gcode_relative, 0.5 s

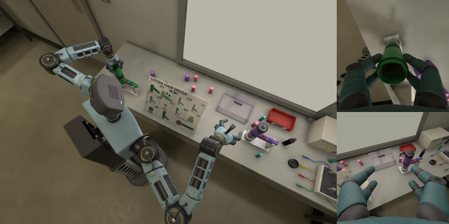R 459 -394 1171, 82 0 -58, 1 -100 0, 74, tips 19 -45 131, 19 45 131, -19 45 131, -19 -45 131. L 259 437 1015, -1 -2 -100, 99 12 -1, 39, tips 19 27 130, 19 -29 131, -19 -29 131, -19 28 131. Base. Camera 61 -414 1997, 25 33 -91, 77 -64 -2

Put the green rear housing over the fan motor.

T1 G91 G1 X0.0 Y0.0 Z0.0 A0.0 B0.0 C0.0 S74.3
T2 G91 G1 X-0.1 Y0.2 Z-8.4 A0.0 B0.0 C0.0 S24.4
